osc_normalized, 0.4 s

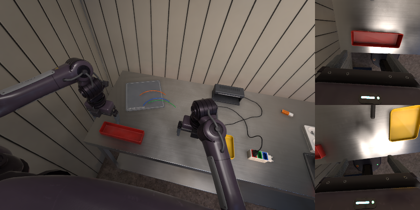R 441 -42 177, 0 -1 -100, 0 -100 1, 110. L 420 362 179, 0 -1 -100, 0 -100 1, 110. Base. Camera 125 28 797, 57 16 -81, 28 -96 0

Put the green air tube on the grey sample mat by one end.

[0.007, -0.012, -0.004, 0.000, 0.000, 0.000, -1.00, 0.003, -0.011, 0.000, 0.000, 0.000, 0.000, -1.00, 0.045, -0.205, -0.261]
